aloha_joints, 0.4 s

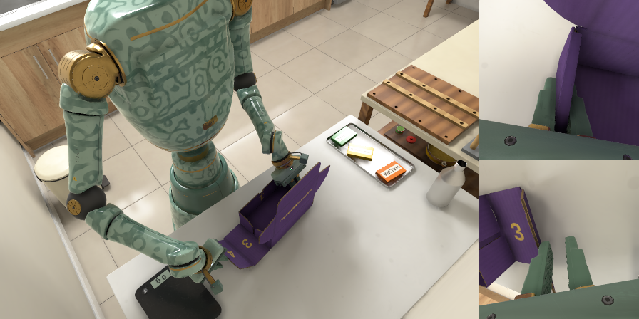R joints 19 36 -29 84 91 -89 41, 407 -244 56, 0 45 -89, -1 -89 -45, 16. L joints 0 4 -28 93 -1 -66 52, 429 112 32, 61 0 -79, -1 -100 -1, 9. Torso joints 417. Base. Camera 768 -446 1001, -48 42 -77, 72 69 -7
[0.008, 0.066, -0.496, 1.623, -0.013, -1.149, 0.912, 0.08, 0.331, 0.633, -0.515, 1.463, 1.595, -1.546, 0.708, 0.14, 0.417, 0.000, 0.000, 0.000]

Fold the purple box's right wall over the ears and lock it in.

[0.010, 0.066, -0.505, 1.595, -0.037, -1.116, 0.923, 0.00, 0.236, 0.585, -0.374, 1.435, 1.760, -1.415, 0.388, 0.50, 0.416, 0.000, 0.000, 0.000]
